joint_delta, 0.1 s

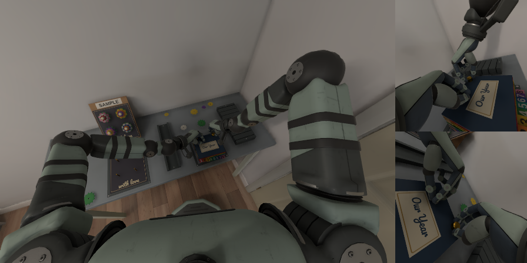R joints 119 10 7 110 -14 18 -45, 495 -131 60, 0 0 -100, 81 58 0, 7, tips 9 29 103, 21 49 105, 3 47 104, -8 36 47. L joints 79 29 56 105 -14 23 -66, 455 -65 64, -1 -59 -80, -84 45 -31, 0, tips 12 -35 103, 20 -41 105, 6 -43 106, -9 -35 50. Torso joints 765. Base. Head -6 57. Camera 123 -7 684, 53 -5 -84, -10 -99 0

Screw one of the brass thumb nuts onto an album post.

R500498524514555540565493t512537477i495478489m500482488r500500500 L498498498497502499501501t500497500i500501500m499503499r500500499 B500500500
